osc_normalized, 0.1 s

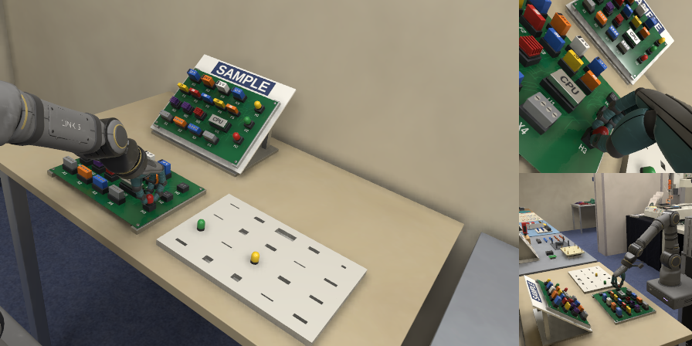R 472 88 29, 4 -1 -100, 100 2 4, 6, tips 13 30 104, 21 46 105, 5 51 105. Base. Camera -52 -471 581, 74 43 -52, 57 -81 14

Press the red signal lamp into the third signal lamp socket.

[0.000, 0.000, 0.000, 0.000, 0.000, 0.000, 0.89, -0.006, -0.039, 0.007, 0.006, 0.020, 0.007, 0.000, 0.025, 0.006, 0.000, 0.000, 0.000]
